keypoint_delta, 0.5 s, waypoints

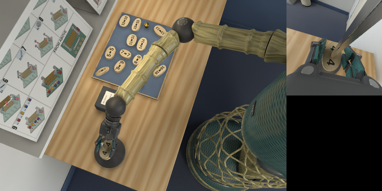R -174 1208 154, -25 70 -67, -94 -1 34, 56. Base. Camera 1369, 0 95 32, 100 0 0

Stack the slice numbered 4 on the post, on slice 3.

R499533500491500504508500498 B500500500
